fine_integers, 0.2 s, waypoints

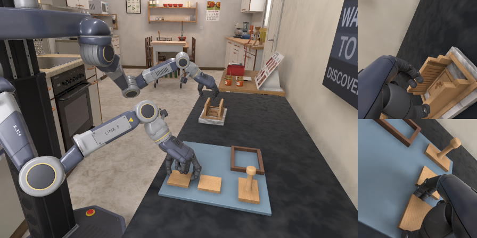R 506 76 25, 0 0 -100, 98 19 0, 63, tips 16 7 125, 24 85 126, 6 85 125, -10 40 61, -21 40 55. L 415 618 127, -2 44 -90, -99 -12 -4, 38, tips 15 -20 125, 24 -73 126, 6 -73 125, -10 -41 62, -22 -40 55. Camera 751 -496 477, -38 84 -39, 91 42 2
50648,7634,2480,-19988,-24222,38,6286,1551,742,12454,2388,8525,12575,650,8532,12517,-974,4016,6149,-2077,4001,5537,41473,61799,12698,-20909,18315,4500,3806,1471,-1998,12480,2379,-7335,12601,630,-7272,12547,-1015,-4099,6151,-2193,-3959,5509

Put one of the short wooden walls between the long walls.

50682,7756,4911,-19932,-24806,250,4796,1638,2470,12356,2259,7562,12564,622,7643,12416,-974,4016,5849,-2087,3938,5423,42615,58020,14578,-20443,19206,4615,3754,1473,-2112,12479,2376,-7384,12598,628,-7308,12545,-1016,-4099,6351,-2093,-3959,5709
